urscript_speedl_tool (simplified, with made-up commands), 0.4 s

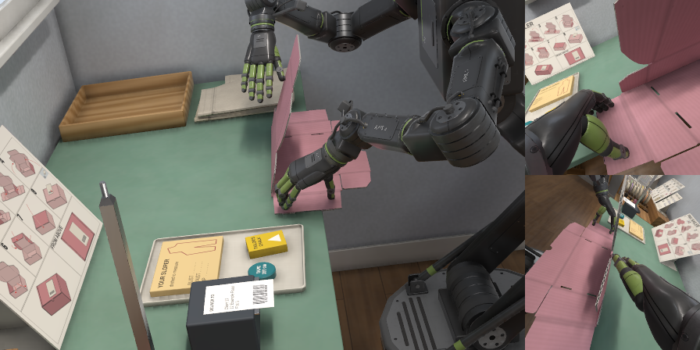R -62 685 1809, 9 99 5, -23 7 -97, 29, tips 55 104 74, 27 144 97, 5 153 102, -17 145 97, -40 123 85. L -12 798 1435, -7 95 30, 100 7 0, 82, tips 14 3 124, 21 -94 126, 4 -95 125, -11 -97 121, -27 -95 107. Base. Camera 1598, -6 46 89, 99 14 0

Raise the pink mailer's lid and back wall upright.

right: speedl(in_tool([0.076, -0.009, 0.074, 0.23, 0.32, 0.22]), a=5)
right: rq_move(177)
right: set_thumb([0.000, 0.000, 0.000])
right: set_index([0.000, 0.000, 0.000])
right: set_middle([0.000, 0.000, 0.000])
right: set_ring([0.000, 0.000, 0.000])
right: set_little([0.000, 0.000, 0.000])
left: speedl(in_tool([0.001, 0.001, -0.001, 0.00, 0.00, 0.00]), a=5)
left: rq_move(77)
left: set_thumb([0.000, -0.005, -0.002])
left: set_index([0.000, 0.005, 0.000])
left: set_middle([0.000, 0.000, 0.000])
left: set_ring([0.000, 0.000, 0.000])
left: set_little([0.000, 0.000, 0.000])
set_base([0.000, 0.000, 0.000])
